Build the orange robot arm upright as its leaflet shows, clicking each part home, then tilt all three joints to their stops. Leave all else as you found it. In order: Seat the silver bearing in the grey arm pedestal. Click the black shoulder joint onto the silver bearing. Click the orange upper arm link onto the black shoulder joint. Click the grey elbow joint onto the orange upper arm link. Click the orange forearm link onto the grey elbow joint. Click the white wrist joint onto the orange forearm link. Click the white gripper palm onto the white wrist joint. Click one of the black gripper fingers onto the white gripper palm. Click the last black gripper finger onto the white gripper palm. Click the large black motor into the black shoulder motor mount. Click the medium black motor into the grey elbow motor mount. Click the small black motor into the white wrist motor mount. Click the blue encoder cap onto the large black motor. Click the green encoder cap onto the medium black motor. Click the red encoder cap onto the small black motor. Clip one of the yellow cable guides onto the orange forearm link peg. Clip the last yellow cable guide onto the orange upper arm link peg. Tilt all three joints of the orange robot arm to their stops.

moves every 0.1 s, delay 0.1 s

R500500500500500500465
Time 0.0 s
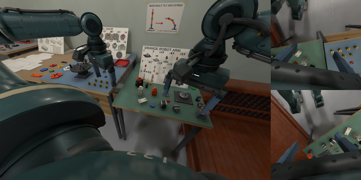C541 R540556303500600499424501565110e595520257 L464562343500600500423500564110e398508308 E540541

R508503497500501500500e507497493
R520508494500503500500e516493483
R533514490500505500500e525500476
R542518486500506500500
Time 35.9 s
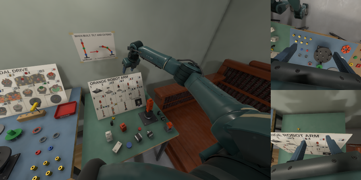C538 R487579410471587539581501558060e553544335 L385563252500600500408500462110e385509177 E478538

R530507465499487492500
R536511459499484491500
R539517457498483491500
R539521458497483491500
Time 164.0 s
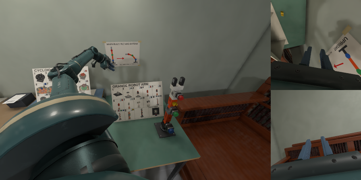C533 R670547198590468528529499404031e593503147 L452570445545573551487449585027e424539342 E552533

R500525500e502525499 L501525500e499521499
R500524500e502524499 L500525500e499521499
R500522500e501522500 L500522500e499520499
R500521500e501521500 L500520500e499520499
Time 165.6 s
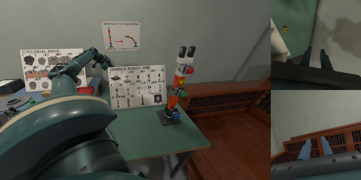C533 R670548198590468528529499404031e594505147 L453571445545573551487449585027e423539342 E552533

R500518500e500519500 L500519500e500519500
R500519500e500519500 L500519500e500519500
R500519500e500519500 L500518500e500519500
R500518500e499518500 L500517500e500519500
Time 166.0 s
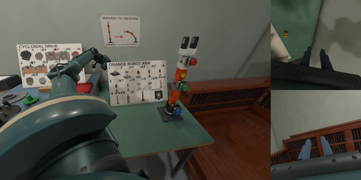C533 R670548198590468528529499404031e594505147 L453571445545573551487449585027e423539342 E552533

R500515500e498516501 L500515500e500519500
R500511500e497511502 L500511500e501516501
R500506500e498506501 L500506500e501509500
hold
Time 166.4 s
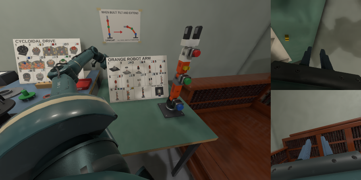C533 R670546198590468528529499404031e593504147 L453569445545573551487449585027e423540342 E552533

hold
hold
hold
hold
L504503496497499499500
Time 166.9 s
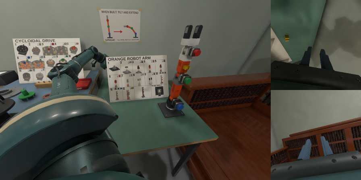C533 R670546198590468528529499404031e593504147 L453569445545573551487449585027e424540342 E552533

L509506491493499497500
L514509486489499496500
L517510483486500495500
L518512482486500494500
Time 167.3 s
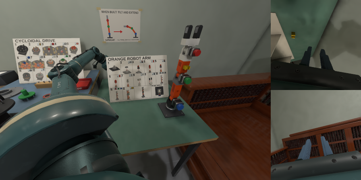C533 R670546198590468528529499404031e593504147 L457572440548577543483460590027e424540342 E552533

L519514482486501493500
L518518484488504493500
L518521486491507492500
L515524489494509491500
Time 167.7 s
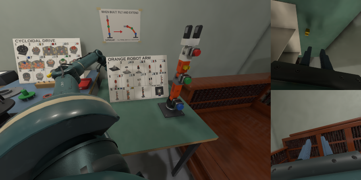C533 R670546198590468528529499404031e593504147 L465579433558578526484480597027e425541344 E552533

L512524492496510491500
L509519495498508493500
L505511497499505495500
L502505498500503498500
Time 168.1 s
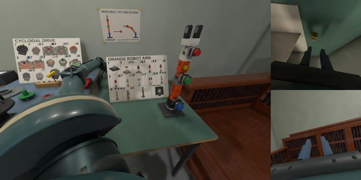C533 R670546198590468528529499404031e593504147 L470588429569571513494487599027e430544347 E552533

hold
hold
hold
L501507499499500500500
L502513498499501500500
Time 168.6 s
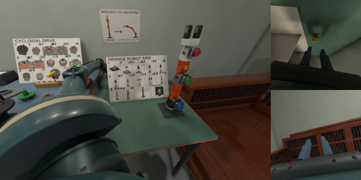C533 R670546198590468528529499404031e593504147 L471589429570570512496487599027e432545347 E552533

L502516498499501500500
L502516498499501500500
L503514499
L502513500
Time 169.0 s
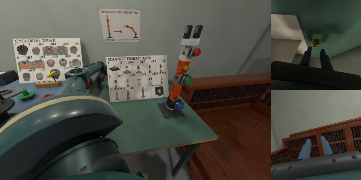C533 R670546198590468528529499404031e593504147 L471595428570571510497489599027e433547348 E552533

L501509500
L501505501
L501502500
L500501500
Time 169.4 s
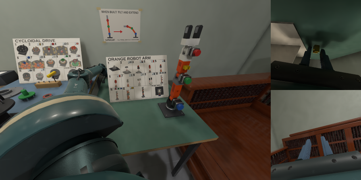C533 R670546198590468528529499404031e593504147 L472599428570571510497489599027e434548348 E552533

hold
L500500500500500500473
hold
hold
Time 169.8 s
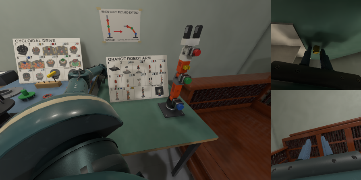C533 R670546198590468528529499404031e593504147 L472600428570571510497489599022e434548348 E552533

hold
L500499500
L499494500
L499487500
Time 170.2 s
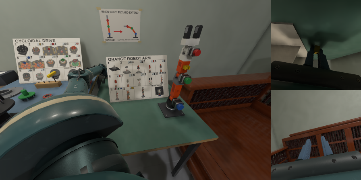C533 R670546198590468528529499404031e593504147 L472599428570571510497489599014e434548348 E552533

L498481500
L496477500500498501500
L493473503501495504500
L490470506502492507500
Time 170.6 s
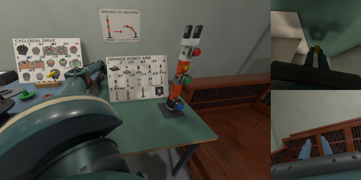C533 R670546198590468528529499404031e593504147 L471592428569571511496489599013e432545347 E552533

L486470510504490509500
L483471514507489509500
L481477517511492509500
L478482520514495509500
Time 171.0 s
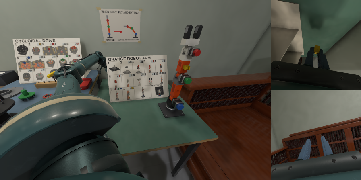C533 R670546198590468528529499404031e593504147 L465578433557578525484481597013e426541344 E552533

L478486521516498508500
L479488520516500507500
L483491516513501505500
L488494512510501504500
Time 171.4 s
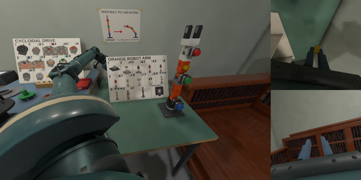C533 R670546198590468528529499404031e593504147 L456571441547576545484457589013e424540343 E552533

L494497506
L498499502
hold
hold
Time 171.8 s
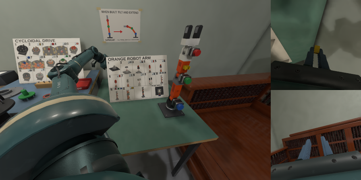C533 R670546198590468528529499404031e593504147 L452570445544574551487449585013e424540342 E552533

hold
R500498500 L501498500
R500493500e500493500 L500493500e499493499
R500488500e501487500 L500488500e498487499
R500484500e501484500 L500484500e499483499
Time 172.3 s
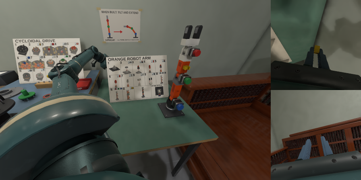C533 R670546198590468528529499404031e593504147 L452569445544574551487449585013e424540342 E552533

R500481500e500481500 L500480500e499481499
R500476500e498477500 L500476500e500479500
R500473500e497475500 L500474500e500479500
R500477500e499477500 L500478500e500480500
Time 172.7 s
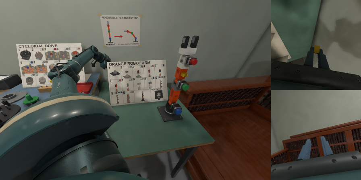C533 R670545198590468528529499404031e593504147 L452569445545574551487449585013e424540342 E552533

R500480500e500480500 L500480500e499480500
R500481500e500481500 L500480500e499480500
R500479500e500480500 L500479500e499480500
R500479500e500479500 L500479501e500480500
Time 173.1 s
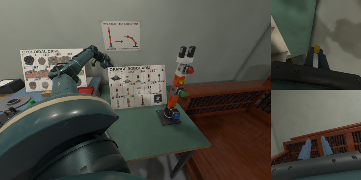C533 R671545198590468528529499404031e592503147 L452568445545574551487449585013e424540342 E552533

R500481500e501480500 L500481501e499480500
R500480500e500480500 L500481500e499480499
R500480500e500481500 L500481500e498480499
R500480500e500480500 L500479500e499480499
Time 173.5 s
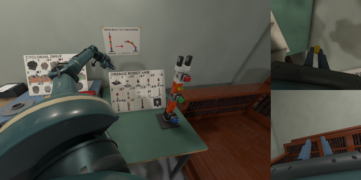C533 R671545198590468528529499404031e592503147 L452568445544574551487449585013e424540343 E552533

R500480500e500480500 L500479500e499480500
R500480500e500480500 L500481500e499480499
R500480500e500480500 L500480500e499480499
R500480500e500480500 L500480500e499480499
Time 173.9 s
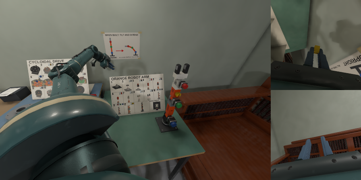C533 R671545198590468528529499404031e592503147 L452568445544574551487449585013e424540343 E552533

R500481500e500481500 L500481500e499480499
R500480500e500480500 L500480500e499480500
R500480500e500480500 L500479500e500480500
R500480500e500480500 L500479501e500480500
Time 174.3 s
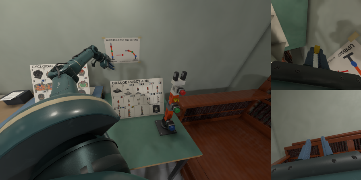C533 R671545198590468528529499404031e592503147 L452568445544574551487449585013e424540342 E552533

R500480500e500480500 L500480501e500480500
R500480500e500480500 L500481500e499480499
R500483500e502482500 L500483500e498480499
R500488500e503487500 L500488500e498482498
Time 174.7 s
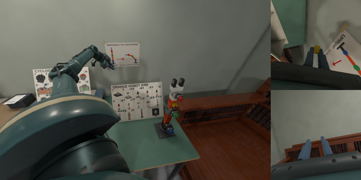C533 R671545198590468528529499404031e592503147 L452568445545574551487449585013e424540343 E552533

R500493500e502492500 L500492500e498489499
R500498500 L500497500
hold
hold
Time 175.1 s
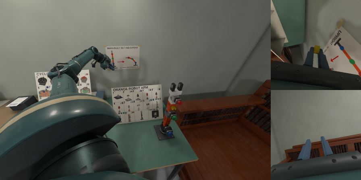C533 R670547198590468528529499404031e593504147 L452570445544574551487449585013e424540342 E552533

hold
hold
B497497505
B490491516
B480483530
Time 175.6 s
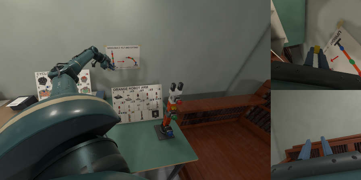C533 R670546198590468528529499404031e593504147 L452570445544574551487450585013e424540342 E552533

B472476542
R499499498 B468470550
B467469551
B470472547
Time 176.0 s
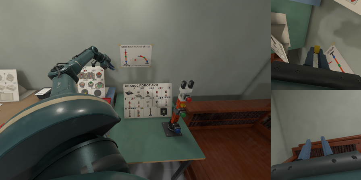C533 R671546198590467528529499404031e593504147 L452570445545574551487449585013e424540342 E552533

B475478539
B483486526
B493494511
hold
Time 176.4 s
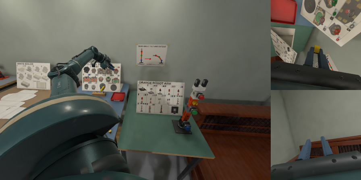C533 R671546198590467528529499404031e593504148 L452569445545573551487449585013e424540343 E552533

hold
hold
hold
hold
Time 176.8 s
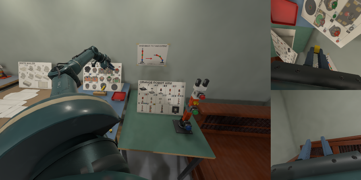C533 R670546198590468528529499404031e593504147 L452570445544574551487450585013e424540342 E552533

hold
L511501491502501500500
L523502479505503499500
L534503469507505498500
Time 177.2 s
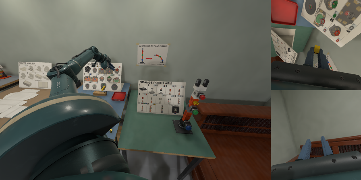C533 R670546198590468528529499404031e593504147 L454570443545573551487448585013e422540341 E552533

L541505463507506498500
L544509462508506498500
L545512464508506498500
L545514466509505499500
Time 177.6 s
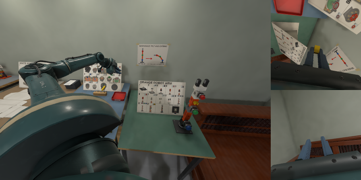C533 R670546198590468528529499404031e593504147 L471572429551566556492439579013e410534330 E552533

L545515468509504499500
L539514473508504499500
L534513476507504499500
L532513477506503499500
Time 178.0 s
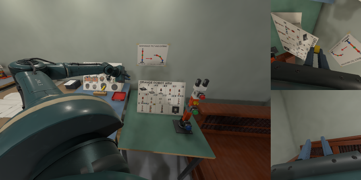C533 R670546198590468528529499404031e593504147 L490579415555557561496429570013e409530328 E552533

L532513478506503499500
L533513478507503499500
L536514476508503499500
L540515474509503499500
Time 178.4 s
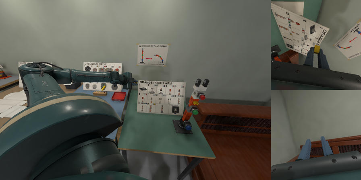C533 R670546198590468528529499404031e593504147 L505585404560550563499422563013e411535331 E552533

L543516471510503499500
L545517469510504499500
L545516470510504499500
L545517469510504499500
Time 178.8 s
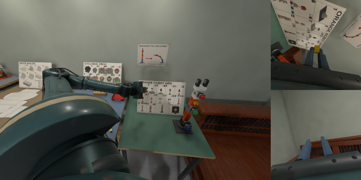C533 R670546198590468528529499404031e593504147 L523592392564539566501414551013e420542340 E552533

L545518469510504499500
L545518469509504499500
L545518469509503499500e552523518
L545517470510503499500e554524513
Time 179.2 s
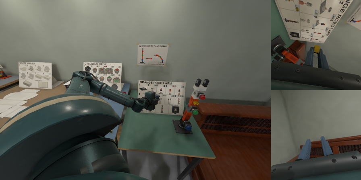C533 R670546198590468528529499404031e593504147 L544599377569528567502407537013e439551350 E552533

L545517470510504499500e554526507
L545519469510504499500e553529501
L545520471510504499500e553528496
L546521473510504499500
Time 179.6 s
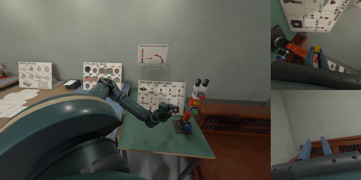C533 R670546198590468528529499404031e593504147 L564607364573516566501403522013e463562354 E552533

L547524478510503499500
L546529484510502500500
L541528489509502500500
L530521493506501500500e533516481
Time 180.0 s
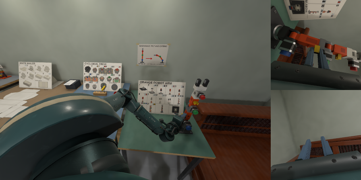C533 R670546198590468528529499404031e593504147 L585618354576504564500400506013e486575347 E552533

L518514498504500500500e521508487
L508506502
L501502503
hold
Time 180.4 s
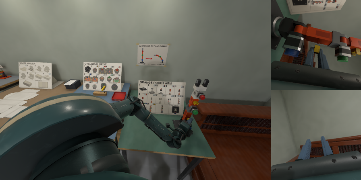C533 R670546198590468528529499404031e593504147 L594624352577499564500400499013e495580341 E552533

L500500501
hold
hold
L502499502499501499500
L504497503499502499500
